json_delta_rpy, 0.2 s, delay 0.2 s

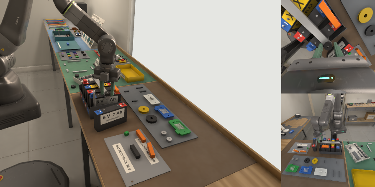R 423 -309 977, 0 0 -100, 62 -79 0, 37. Base. Camera -27 -1010 1433, 60 64 -48, 75 -66 8

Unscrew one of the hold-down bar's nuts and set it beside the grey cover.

{"arm": {"position": {"x": 0.4, "y": 0.2, "z": -0.1}, "grip": 0.03}}
